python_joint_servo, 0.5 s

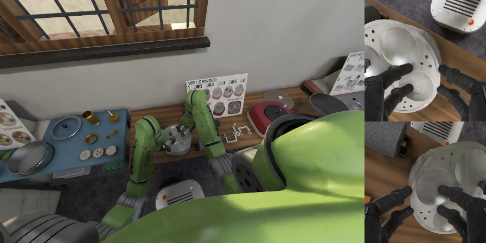R joints 0 -34 80 63 132 149 15, 416 -146 127, -7 21 -98, -32 92 22, 38, tips 18 -27 146, 18 27 147, -18 27 147, -18 -27 146. L joints -31 -10 26 110 120 159 75, 372 -19 126, 7 -21 -98, -32 92 -22, 38, tips 18 27 146, 18 -27 147, -18 -27 147, -18 27 147. Torso joints 708. Base. Camera 98 -22 781, 50 -16 -85, -31 -95 0
right.servo_j([0.000, -0.591, 1.398, 1.107, 2.300, 2.603, 0.255])
right.gripper.move(0.038)
right.move_thumb(0.018, -0.027, 0.146)
right.move_index(0.018, 0.027, 0.147)
right.move_middle(-0.018, 0.027, 0.147)
right.move_ring(-0.018, -0.027, 0.146)
left.servo_j([-0.536, -0.175, 0.460, 1.927, 2.088, 2.778, 1.307])
left.gripper.move(0.038)
left.move_thumb(0.018, 0.027, 0.146)
left.move_index(0.018, -0.027, 0.147)
left.move_middle(-0.018, -0.027, 0.147)
left.move_ring(-0.018, 0.027, 0.147)
torso.move(0.708)
base.move(0.000, 0.000, 0.000)

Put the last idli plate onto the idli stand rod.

right.servo_j([-0.004, -0.581, 1.365, 1.120, 2.321, 2.583, 0.273])
right.gripper.move(0.035)
right.move_thumb(0.018, -0.024, 0.146)
right.move_index(0.018, 0.026, 0.147)
right.move_middle(-0.018, 0.026, 0.146)
right.move_ring(-0.018, -0.021, 0.145)
left.servo_j([-0.538, -0.155, 0.409, 1.946, 2.131, 2.731, 1.348])
left.gripper.move(0.035)
left.move_thumb(0.018, 0.024, 0.146)
left.move_ring(-0.018, 0.021, 0.146)
